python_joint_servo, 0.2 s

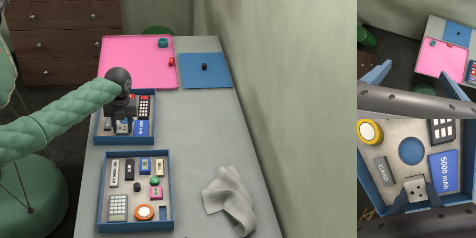R joints 107 72 -109 123 -87 85 -34, 621 -394 38, 0 0 -100, 99 -11 0, 41. L joints 137 69 -92 117 105 -103 50, 584 384 479, 43 0 -90, 0 -100 0, 110. Torso joints 545. Base. Camera 659 -1447 966, 12 75 -65, 99 -14 2
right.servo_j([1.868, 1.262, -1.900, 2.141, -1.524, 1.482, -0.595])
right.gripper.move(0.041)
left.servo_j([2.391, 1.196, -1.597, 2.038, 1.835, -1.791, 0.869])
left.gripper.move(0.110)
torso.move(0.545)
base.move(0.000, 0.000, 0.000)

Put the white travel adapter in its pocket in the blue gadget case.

right.servo_j([1.859, 1.263, -1.903, 2.141, -1.533, 1.473, -0.594])
right.gripper.move(0.031)
